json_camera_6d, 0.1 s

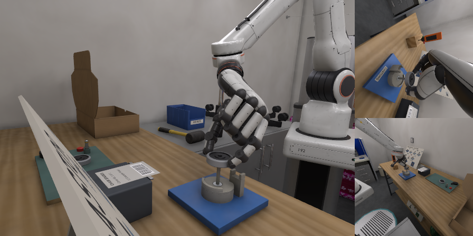R 97 76 485, -51 85 -14, 56 21 -80, 33, tips 21 28 176, 22 102 178, 9 64 90, -14 60 80, -31 59 72. Base. Camera 291, 3 -98 -21
{"arm": {"position": [0.097, 0.076, 0.485], "rotation": [0.651, 0.486, 0.583, 0.562, 0.207, -0.801], "gripper": 0.033, "thumb": [0.021, 0.028, 0.176], "index": [0.022, 0.102, 0.178], "middle": [0.009, 0.064, 0.090], "ring": [-0.014, 0.060, 0.080], "little": [-0.031, 0.059, 0.072]}, "base": [0.000, 0.000, 0.000]}

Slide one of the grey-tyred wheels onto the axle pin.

{"arm": {"position": [0.097, 0.081, 0.486], "rotation": [0.651, 0.487, 0.583, 0.562, 0.207, -0.801], "gripper": 0.018, "thumb": [0.022, 0.041, 0.174], "index": [0.022, 0.089, 0.175], "middle": [0.009, 0.064, 0.090], "ring": [-0.015, 0.060, 0.080], "little": [-0.030, 0.059, 0.073]}, "base": [0.000, 0.000, 0.000]}
